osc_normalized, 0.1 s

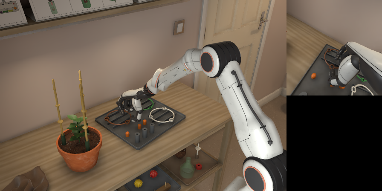R 779 -101 46, 2 24 -97, 100 2 3, 28, tips 23 32 155, 23 101 157, 9 62 106, -14 57 94, -30 55 85. Camera -91 653 887, 61 -60 -52, -70 -71 1

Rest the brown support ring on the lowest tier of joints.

[0.003, 0.000, -0.016, 0.000, 0.000, 0.000, 0.62, 0.003, 0.022, 0.000, 0.006, -0.014, 0.000, 0.000, 0.000, 0.000, 0.000, 0.000, 0.000, 0.000, 0.000, 0.000]
